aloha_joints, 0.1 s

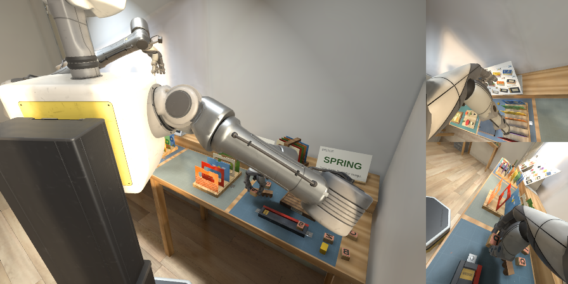R joints -36 61 7 129 78 -51 -40, 310 -443 86, -1 0 -100, 64 77 0, 26, tips 15 27 134, 26 70 135, 7 70 135, -11 45 63. L joints 85 40 -51 104 60 -102 72, 688 56 523, 0 0 -100, -100 0 0, 104, tips 9 10 133, 25 -112 135, 6 -113 135, -11 -113 131. Torso joints 840. Base. Camera -435 -365 701, 88 11 -45, 11 -99 -3
[1.484, 0.692, -0.883, 1.809, 1.046, -1.777, 1.251, 1.00, 0.009, 0.010, 0.133, 0.025, -0.112, 0.135, 0.006, -0.113, 0.135, -0.011, -0.113, 0.131, -0.629, 1.068, 0.116, 2.249, 1.358, -0.889, -0.690, 0.25, 0.015, 0.027, 0.134, 0.026, 0.070, 0.135, 0.007, 0.070, 0.135, -0.011, 0.045, 0.063, 0.840, 0.000, 0.000, 0.000]

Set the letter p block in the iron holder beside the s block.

[1.483, 0.691, -0.885, 1.805, 1.043, -1.775, 1.249, 1.00, 0.009, 0.010, 0.133, 0.025, -0.112, 0.135, 0.006, -0.113, 0.135, -0.011, -0.113, 0.131, -0.771, 0.912, 0.231, 2.282, 1.089, -0.864, -0.345, 0.11, 0.017, 0.052, 0.127, 0.024, 0.059, 0.132, 0.006, 0.057, 0.130, -0.011, 0.046, 0.061, 0.841, 0.000, 0.000, 0.000]
